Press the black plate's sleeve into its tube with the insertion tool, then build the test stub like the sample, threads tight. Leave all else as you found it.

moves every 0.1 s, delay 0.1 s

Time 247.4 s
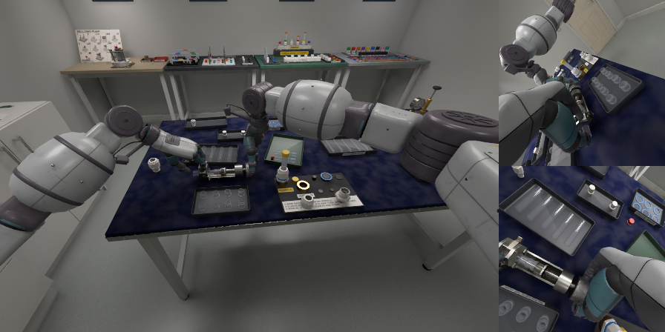C540 R501621387501580440498560580028t522526653i522594654m509556579e591555327 L449615380511595528401513495017t521468653i523416654m509445593e366599276 E499540

Ri505468493
hold
Li502506500
R499504500498500499500t501518496i503482497
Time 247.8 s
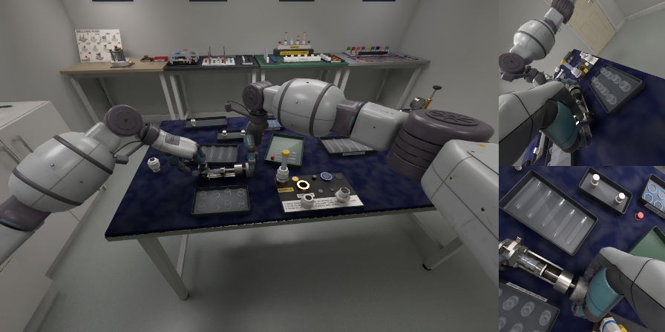C540 R500620387501571430498570571028t522527653i521594654m509556579e586555329 L449614380511595528401513495017t521468653i523417654m509445593e365599276 E499540

R499504501496500499500t500502500i500498500
R500505500502500500500t500499500i500500499 Li502505500
R500507497518500500500i500501500
R500507495531500500500t500501499
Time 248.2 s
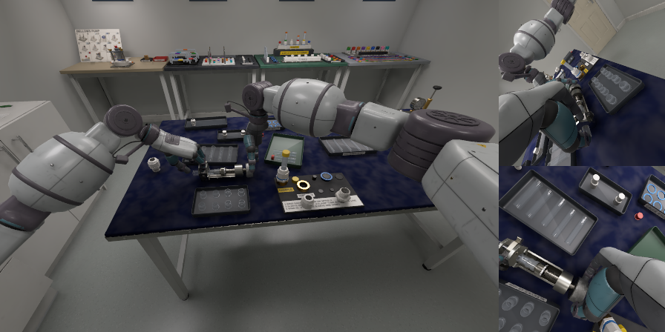C540 R501620387501574433499567574031t522523654i522593654m509556579e586555329 L450614379511595528401513495017t521468653i523416655m509445593e366599276 E499540

R500505494537500500500t501502500i500504501e548493482 Li502505500
R500506494539500500500i500503500e542496482
R500505493538500500500t501506500i500501500e535501483
R500505493537500501500t501509499i500499500e527501486 Li502505500
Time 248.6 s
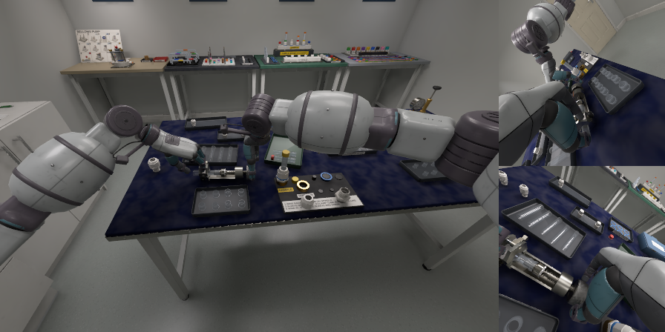C540 R501622386501598482498518598038t522517654i522596654m509556579e604553322 L449615380511595528401513495017t521468653i523416655m509445593e366599276 E499540

R499505494536500501500t501509499i500497500e519507489
R498505495533499501500t500509499i500497500e512516491
R498504497522499501500t500508499e507515494
Rt499503499i500501500m500498511
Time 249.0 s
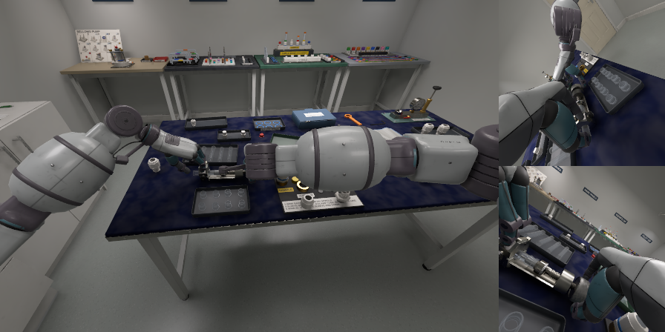C540 R501622384500595530498470595032t522523653i522594654m509556579e613556318 L449615380511595528401513495017t521468653i523416655m509445593e365599276 E499540

R498503502t499503500i500497500m500498513
Rt499505500i501492500m500499507
Rt500506500i501493500m500501497
R499503503495500500500t500504500i501496500m500500497 Li502504500
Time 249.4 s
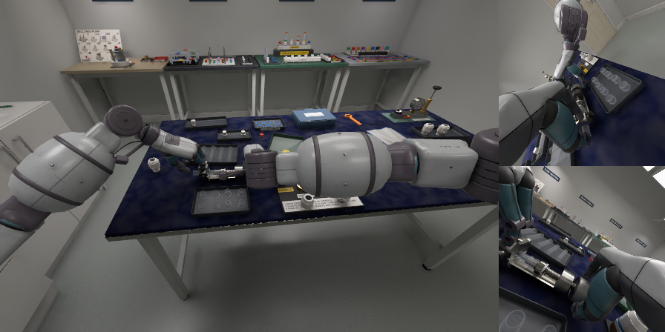C540 R501622384500594534498466594030t522523653i522593655m509554589e613558317 L449614380511595528401513495017t521468653i523416655m509445593e365599276 E499540

R499503505488500500500t499500500i500500499m500500502
R499503508481499500500t500497500i500503500m500500506e494485505
R499502509476499500500t500497500m500500506e491482507 Li502504499
R499500509473499500500t500497500e488484508
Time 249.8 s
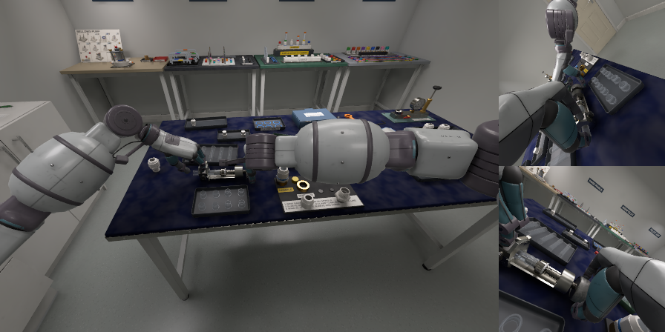C540 R501623385500599513498487599033t522521653i522595655m509554591e612555318 L449615380511595528401513495017t521468653i523416655m509445593e365599276 E499540

R499501509472499499500e483489510
R499501509473499500500e480493511 Li502504500
R499503509474499500500e478498511
R499502508479500500500e480500509
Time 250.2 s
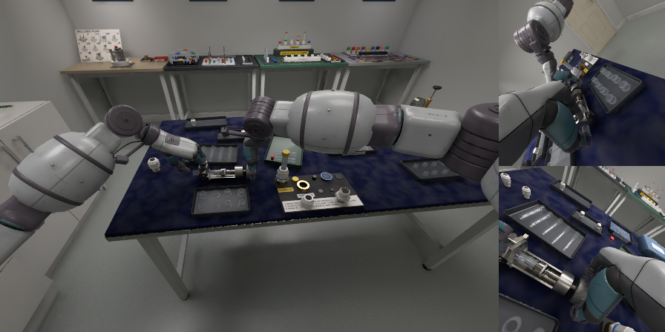C540 R501622386501596473496527596036t521518653i522596655m509554593e605549322 L449614380511595528401513495017t521468653i523416654m509445593e366599276 E499540

R499504505485500500500t500502500
R499505503492500500500 Li502504501
Rt500503499
Ri500501500
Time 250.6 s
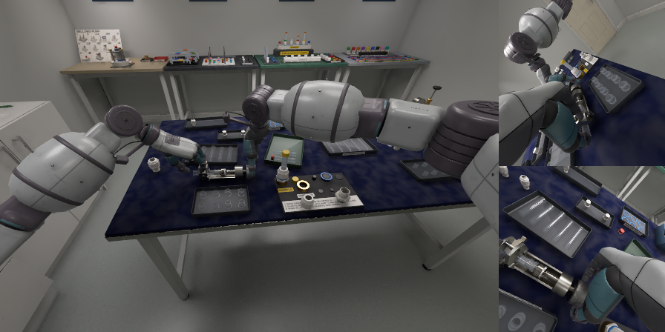C540 R500621387501590456496544590036t521518653i522596655m509554593e599550325 L449615380511595528401513495017t521468653i523416655m509445593e365599276 E499540

hold
Rt500501500i500499500
R500507501498500499500t500500501i500495500
R500507502
R500506502500500500500t500501500i499500500
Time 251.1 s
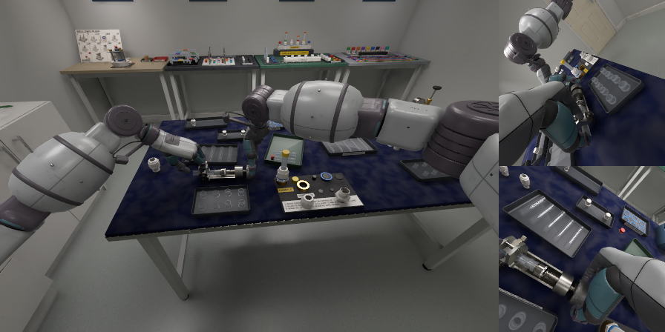C540 R500621387502590456496544589034t521518653i522592654m509554593e598550325 L449614380511595528401513495017t521468653i523416655m509445593e365599276 E499540

R500504501504500500500t501508499i501496499m500500498
R501503499513500500500t501519497i502486497m500500496
R501502497524500500500t502529494i503476494 Li502503500
R501502496530500500500t502530494i503476494m500500496e527499487
